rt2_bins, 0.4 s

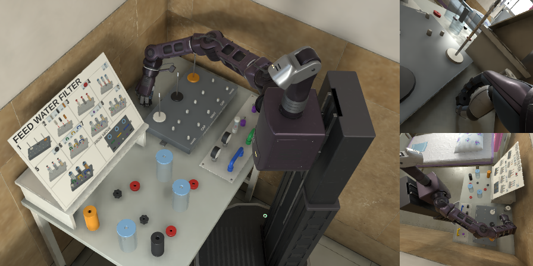R 468 -411 14, 0 0 -100, 40 92 0, 25, tips 13 20 104, 20 57 106, 5 57 105, -8 34 53, -18 33 47. Base. Camera 397 827 1475, -7 -59 -80, -100 3 7

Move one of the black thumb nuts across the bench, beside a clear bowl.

0 126 131 184 128 128 128 224 128 129 128 128 127 128 128 128 128 128 128 127 128 128 127 128 128 128
